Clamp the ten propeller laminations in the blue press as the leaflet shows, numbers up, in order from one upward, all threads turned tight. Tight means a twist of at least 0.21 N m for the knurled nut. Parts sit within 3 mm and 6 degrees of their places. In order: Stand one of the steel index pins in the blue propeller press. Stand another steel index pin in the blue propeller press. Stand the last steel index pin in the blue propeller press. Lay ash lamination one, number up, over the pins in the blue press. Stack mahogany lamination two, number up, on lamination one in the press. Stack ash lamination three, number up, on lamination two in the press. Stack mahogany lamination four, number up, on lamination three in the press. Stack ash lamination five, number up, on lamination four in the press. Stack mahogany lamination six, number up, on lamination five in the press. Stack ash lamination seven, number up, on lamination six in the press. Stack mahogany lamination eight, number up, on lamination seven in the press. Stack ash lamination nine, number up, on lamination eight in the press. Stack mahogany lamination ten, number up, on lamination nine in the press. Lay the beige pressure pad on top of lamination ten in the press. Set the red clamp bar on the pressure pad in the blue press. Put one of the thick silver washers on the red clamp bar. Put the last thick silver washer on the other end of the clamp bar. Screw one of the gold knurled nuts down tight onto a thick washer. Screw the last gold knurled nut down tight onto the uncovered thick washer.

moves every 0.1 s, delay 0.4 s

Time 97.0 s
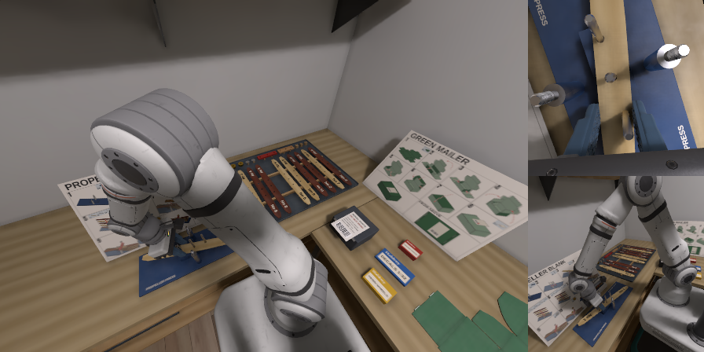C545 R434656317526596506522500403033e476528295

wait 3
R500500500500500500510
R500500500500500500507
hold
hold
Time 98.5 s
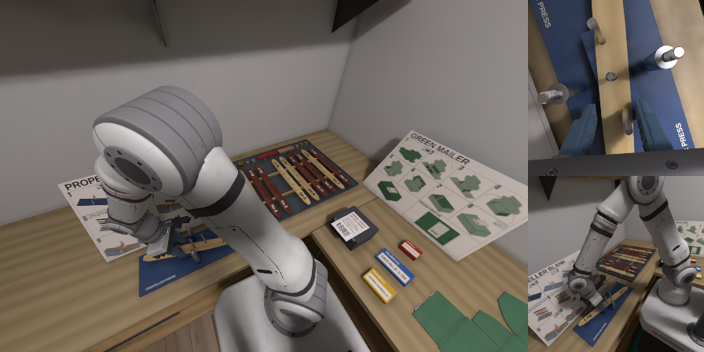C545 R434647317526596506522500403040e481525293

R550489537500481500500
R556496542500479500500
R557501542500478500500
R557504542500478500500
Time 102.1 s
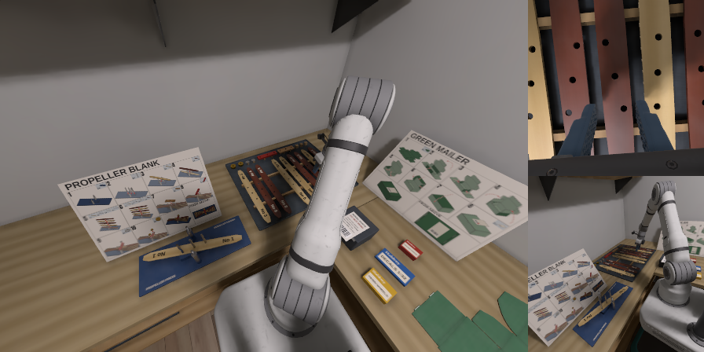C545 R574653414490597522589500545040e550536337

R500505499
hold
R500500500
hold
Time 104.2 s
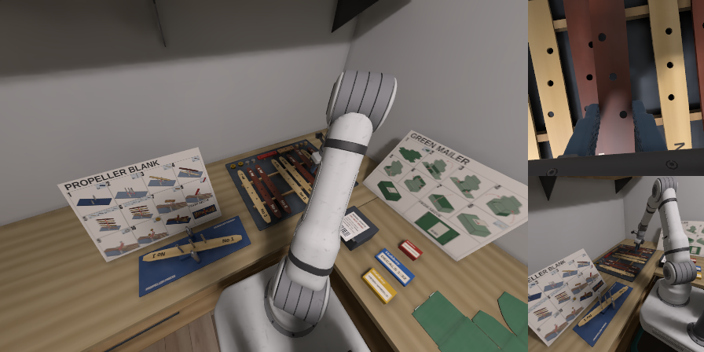C545 R565647408492597523594500534033e544529329

R443492462499521501500
R443491461499521500500
R444491461499521500500
R444491461500521501500
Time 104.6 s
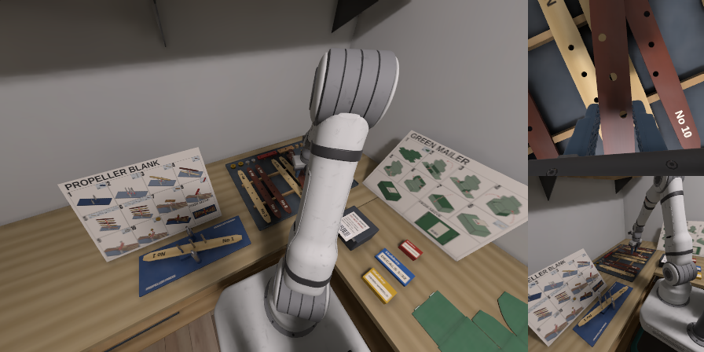C545 R542643393499597524600500507033e531520314

R443491461500520501500
R443491461500520501500
R443491461499521500500
R443492460499521501500
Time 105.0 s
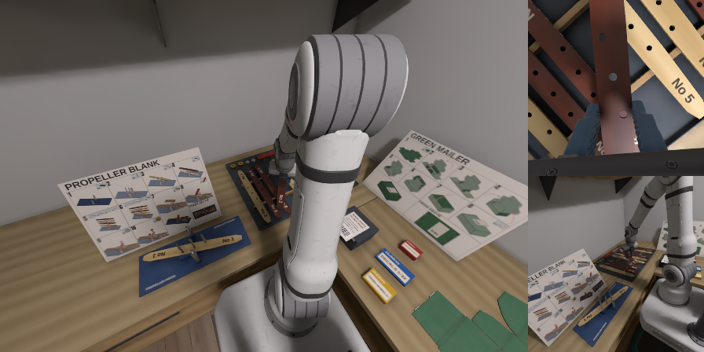C545 R519639378506597523598500478033e523516299

R443493460499521501500
R443493459500521501500
R443493460499521500500
R442493459499521500500
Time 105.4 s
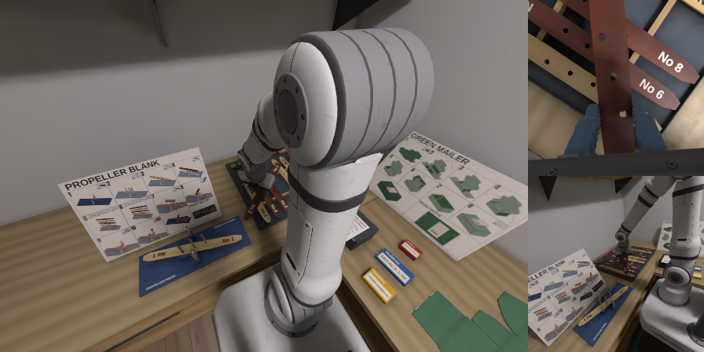C545 R497636362512597521588500452033e520514290

R442493459499521501500
R442492459499520501500
R443491459499520501500
R442492458499521500500
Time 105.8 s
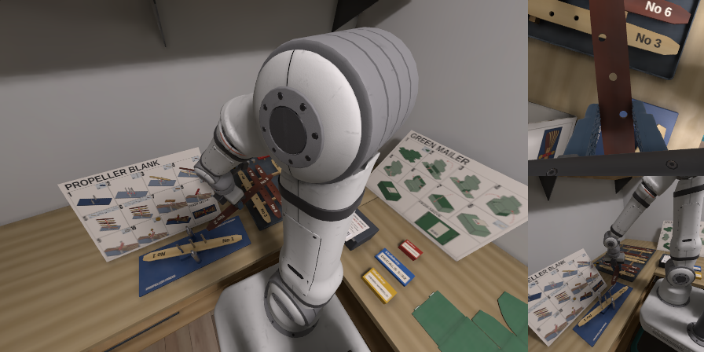C545 R474633346517597517570500429033e515515288

R443495458499521500500
R448503463499518500500
R458511470499515501500
R473518481499509501500
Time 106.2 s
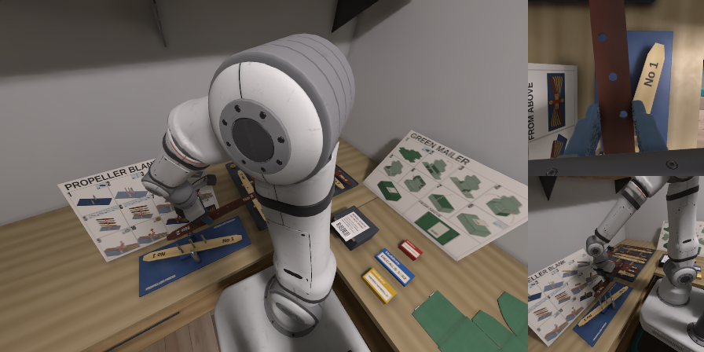C545 R452630329521597512548501412033e505516289

R487520491499505500500
R496514498
hold
hold
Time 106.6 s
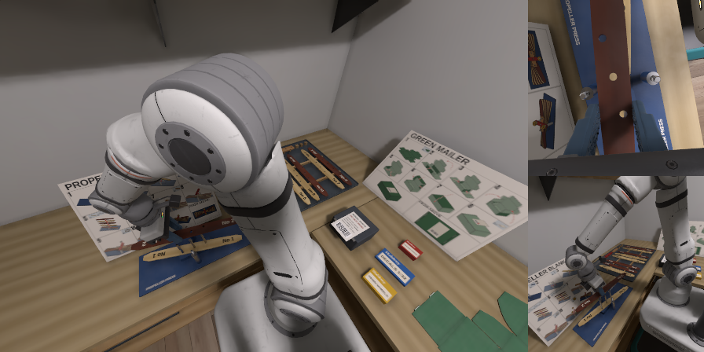C545 R435633317523597508529501404033e492520290

hold
hold
R500500500501500499500
R500499500501500498500
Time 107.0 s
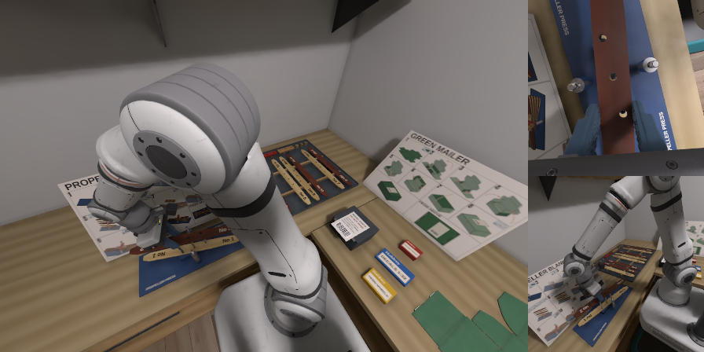C545 R434637317523597507527500404033e489521291

R500499500501500497500
R500500501501500497500
R501500500
hold
hold
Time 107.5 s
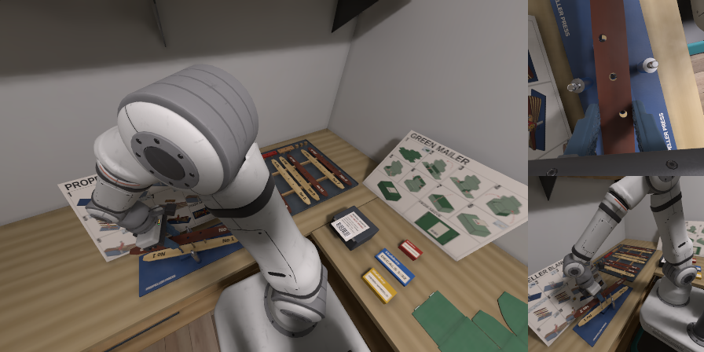C545 R434636317525597507527500404033e488521291

R500500500
hold
R500501500
R500503500
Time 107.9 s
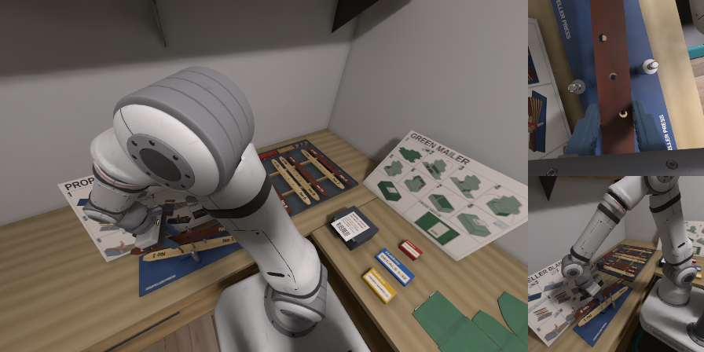C545 R434637317527596508527501404033e488522290

R500505500
R500506500
R500505500
R500505500
R500506500
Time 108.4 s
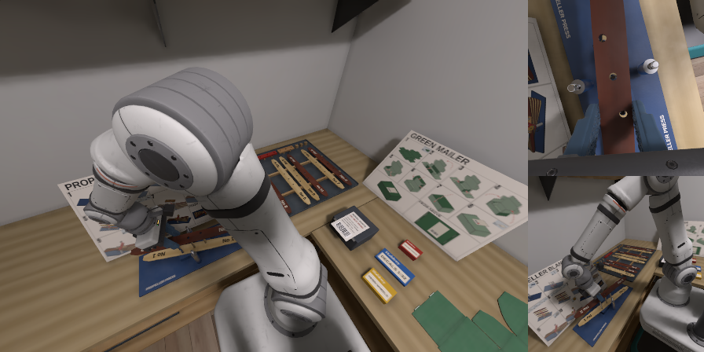C545 R434638317527596508527501404033e487522291

R500506500
R500506500
R500505500
R500505500
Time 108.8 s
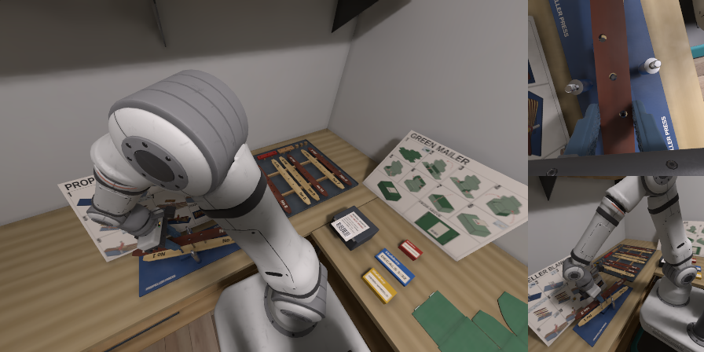C545 R434640317527596508527501404033e485523291

R500505500
R500506500
R500506500
R500506500
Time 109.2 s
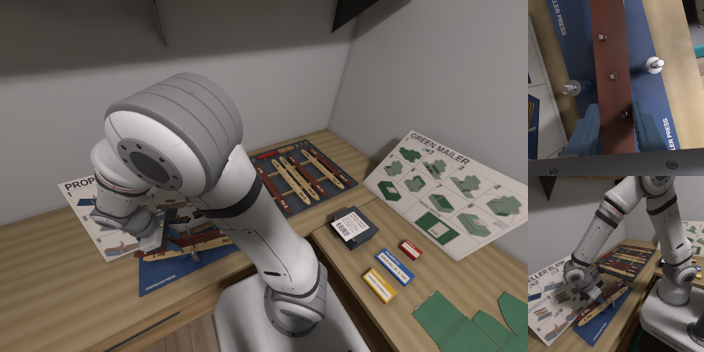C545 R434642317527596508527501404033e484523292

R500505500
R500505500
R500506500
R500506500
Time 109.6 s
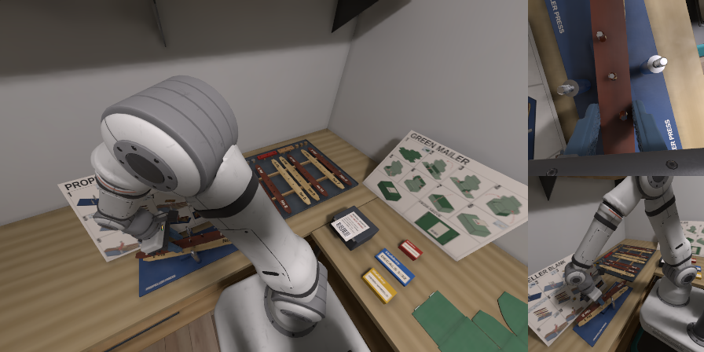C545 R434645317527596508527501404033e483524292

R500506500
R500505500
R500505500
R500505500
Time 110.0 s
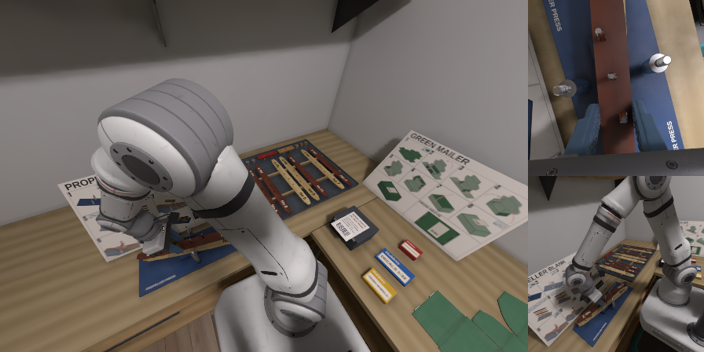C545 R434647317527596508527501404033e481525293

R500506500
R500506500
R500506500
R500505500
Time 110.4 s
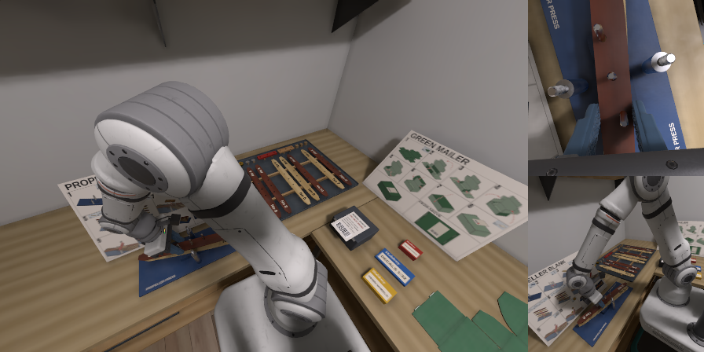C545 R434649317527596508527501404033e480526293

R500505500
R500505500
R500506500
R500506500
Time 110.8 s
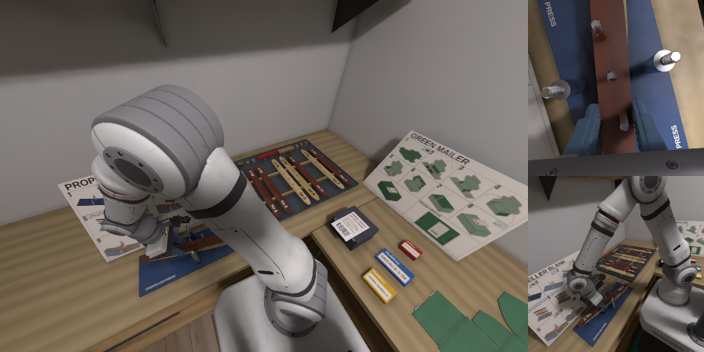C545 R434652317527596508527500404033e478527293

R500506500
R500504500
hold
R500500500
